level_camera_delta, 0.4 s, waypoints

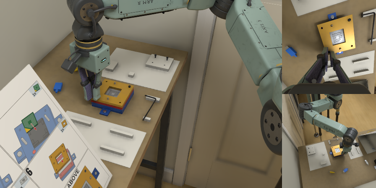R -111 548 652, 1 100 0, 82 -1 -57, 5. Base. Camera 594, 2 64 76, 100 -3 0

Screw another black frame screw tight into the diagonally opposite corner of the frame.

R497500505500610501495 B500500500
